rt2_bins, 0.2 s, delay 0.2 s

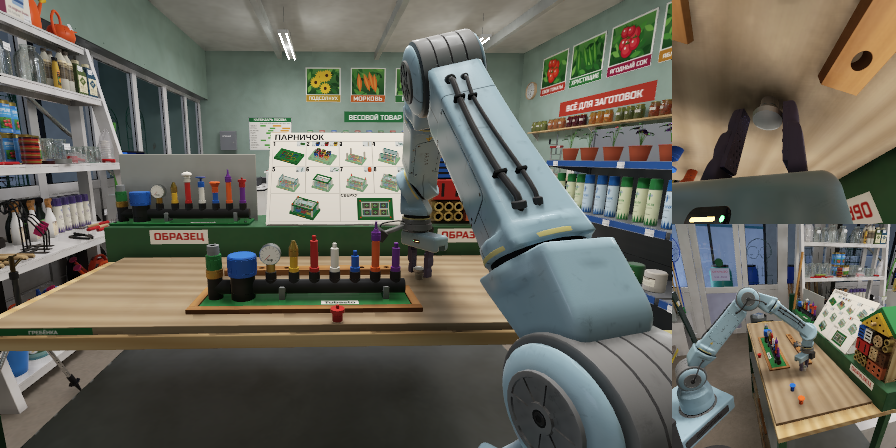R 454 -379 39, 0 0 -100, 97 -24 0, 36. Base. Camera 42 324 288, 67 -72 -18, -73 -69 0

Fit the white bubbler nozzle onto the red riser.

0 128 128 128 128 128 128 200 128 128 128
